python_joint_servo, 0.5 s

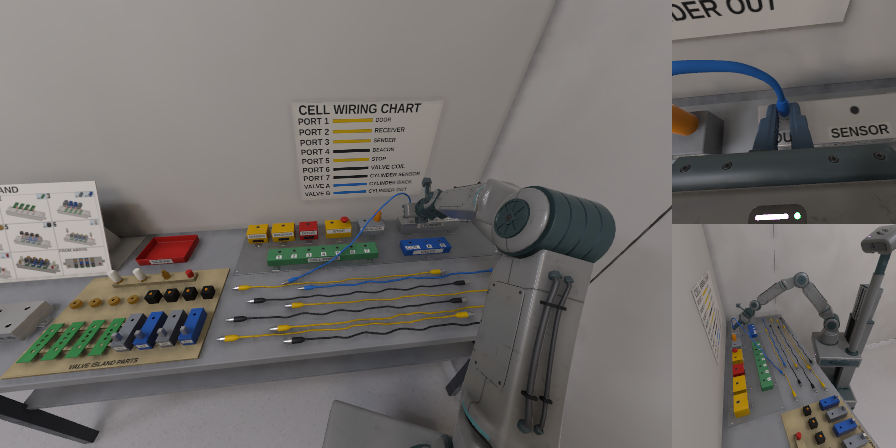R joints 13 36 22 90 14 10 -33, 774 72 83, 71 25 -66, 33 -94 0, 11. Torso joints 374. Base. Head 14 37. Camera 6 172 579, 77 20 -61, 25 -97 0
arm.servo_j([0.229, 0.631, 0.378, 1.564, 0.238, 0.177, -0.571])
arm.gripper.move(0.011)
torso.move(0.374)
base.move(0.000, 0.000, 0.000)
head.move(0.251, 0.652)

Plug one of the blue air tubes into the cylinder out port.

arm.servo_j([0.237, 0.662, 0.390, 1.568, 0.236, 0.154, -0.581])
arm.gripper.move(0.000)
head.move(0.250, 0.653)
